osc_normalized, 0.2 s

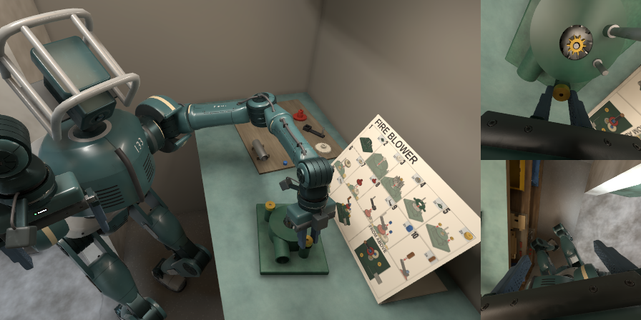R 277 -221 303, -1 0 -100, -35 -94 0, 110. L 588 155 90, 15 -12 -98, 52 85 -2, 27. Base. Camera 670 -287 733, -41 62 -67, 83 55 1

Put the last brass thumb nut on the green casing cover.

[0.000, 0.000, 0.000, 0.000, 0.000, 0.000, -1.00, -0.001, -0.006, 0.000, -0.002, -0.010, -0.493, 1.00, 0.000, 0.000, 0.000]
